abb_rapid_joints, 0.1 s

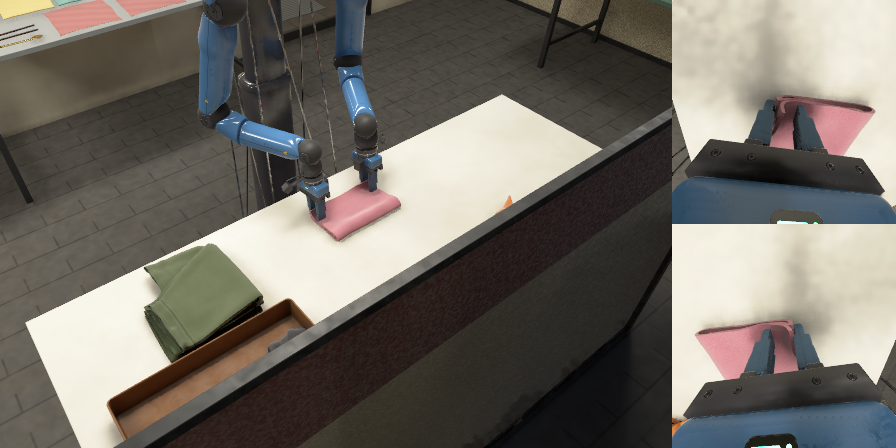R joints -28 -21 108 -3 -81 -62, 303 -113 20, 13 0 -99, -99 0 -13, 30. L joints -30 -20 108 -4 -81 -59, 303 103 20, 13 0 -99, 99 1 13, 30. Torso joints 782. Base. Camera 1376 -902 1246, -56 45 -69, 63 78 0
T_ROB_R: MoveAbsJ [-27.7,-20.9,108.0,-3.4,-80.5,-62.1], vmax, fine, tool0;
T_ROB_R: g_MoveTo 29.7;
T_ROB_L: MoveAbsJ [-29.9,-20.3,107.6,-3.6,-80.8,-59.3], vmax, fine, tool0;
T_ROB_L: g_MoveTo 29.6;
Set_torso [781.8];
Set_base [0.0,0.0,0.0];

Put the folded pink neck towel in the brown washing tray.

T_ROB_R: MoveAbsJ [-27.0,-20.2,107.4,-3.2,-81.0,-62.7], vmax, fine, tool0;
T_ROB_R: g_MoveTo 27.3;
T_ROB_L: MoveAbsJ [-29.6,-19.6,107.0,-3.6,-81.4,-59.7], vmax, fine, tool0;
T_ROB_L: g_MoveTo 27.1;
Set_base [0.1,0.0,0.0];
